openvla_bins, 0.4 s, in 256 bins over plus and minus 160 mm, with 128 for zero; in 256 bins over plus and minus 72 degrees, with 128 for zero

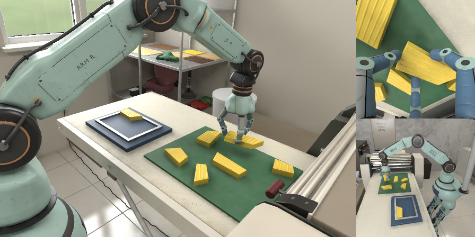R 193 55 871, -4 90 44, 86 25 -44, 54, tips 0 -34 146, 31 17 146, -31 17 146. Base. Camera 495, 4 -90 -44

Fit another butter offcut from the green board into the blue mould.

74 115 148 131 72 100 71 128 128 128 128 128 128 128 128 128 128 128 128
